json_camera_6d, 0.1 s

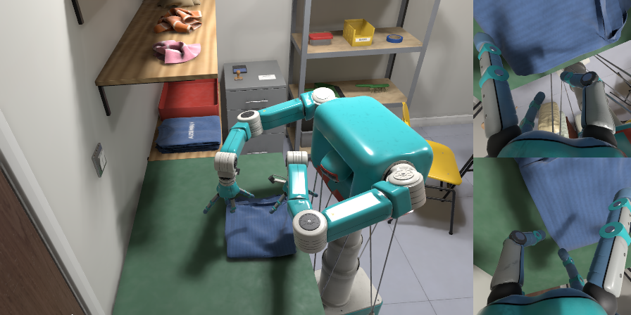R -27 186 1350, 5 80 60, 38 54 -75, 32, tips 0 -23 123, 96 0 108, 0 23 123, -96 0 108. L 214 181 1331, 5 79 61, -39 -55 74, 38, tips 0 26 123, 94 0 111, 0 -26 123, -97 0 108. Base. Camera 1112, -4 -79 -61
{"right": {"position": [-0.027, 0.186, 1.350], "rotation": [0.924, -0.265, 0.276, 0.379, 0.543, -0.750], "gripper": 0.032, "thumb": [0.000, -0.023, 0.123], "index": [0.096, 0.000, 0.108], "middle": [0.000, 0.023, 0.123], "ring": [-0.096, 0.000, 0.108]}, "left": {"position": [0.214, 0.181, 1.331], "rotation": [-0.918, 0.277, -0.284, -0.394, -0.548, 0.738], "gripper": 0.038, "thumb": [0.000, 0.026, 0.123], "index": [0.094, 0.000, 0.111], "middle": [0.000, -0.026, 0.123], "ring": [-0.097, 0.000, 0.108]}, "base": [0.000, 0.000, 0.000]}

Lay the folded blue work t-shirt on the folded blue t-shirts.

{"right": {"position": [-0.027, 0.186, 1.350], "rotation": [0.924, -0.265, 0.275, 0.379, 0.543, -0.749], "gripper": 0.033, "thumb": [0.000, -0.023, 0.123], "index": [0.095, 0.000, 0.109], "middle": [0.000, 0.024, 0.123], "ring": [-0.096, 0.000, 0.109]}, "left": {"position": [0.214, 0.181, 1.331], "rotation": [-0.918, 0.278, -0.283, -0.394, -0.548, 0.738], "gripper": 0.039, "thumb": [0.000, 0.026, 0.123], "index": [0.096, 0.000, 0.108], "middle": [0.000, -0.026, 0.123], "ring": [-0.097, 0.000, 0.108]}, "base": [0.001, -0.005, 0.109]}
